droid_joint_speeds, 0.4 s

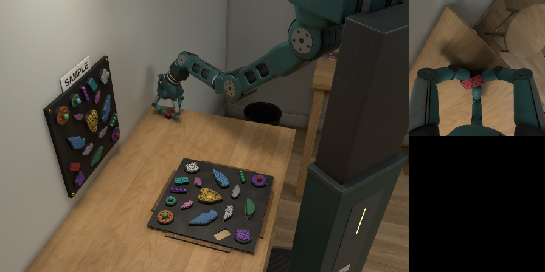R joints -7 39 52 31 -64 127, 624 123 3, 0 0 -100, -60 -80 0, 26, tips 0 -23 136, 17 10 135, -18 11 136. Torso joints 670. Base. Camera -556 720 906, 67 -42 -61, -54 -84 0

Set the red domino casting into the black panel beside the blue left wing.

[0.00, -0.02, 0.27, -0.02, -0.26, 0.07, 0.93, 0.000, 0.000, 0.000, 0.003, -0.001, 0.001, 0.000, -0.002, 0.001, 0.000, 0.000, 0.000, 0.000]
